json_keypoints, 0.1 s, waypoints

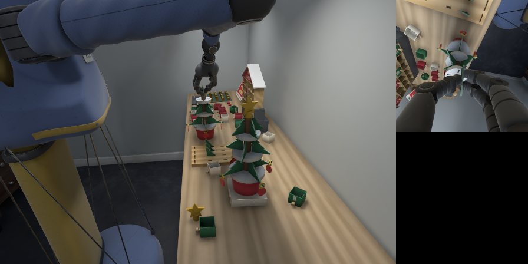R 631 125 313, -2 52 -85, -100 1 3, 0, tips 0 -10 177, 15 11 178, -15 10 179. Base. Camera 356 -969 611, 18 88 -43, 97 -23 -6
{"arm": {"points": [633.7, 62.4, 415.1, 641.1, 124.7, 312.2, 621.1, 124.9, 312.9], "thumb": [0.0, -10.5, 176.5], "index": [15.2, 11.3, 177.6], "middle": [-15.2, 9.6, 178.5]}, "base": [0.0, 0.0, 0.000]}

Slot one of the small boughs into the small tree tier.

{"arm": {"points": [631.2, 73.6, 416.5, 643.3, 136.0, 314.2, 623.4, 137.7, 314.8], "thumb": [0.0, 8.5, 167.0], "index": [15.2, -2.2, 171.1], "middle": [-15.2, -6.3, 171.0]}}
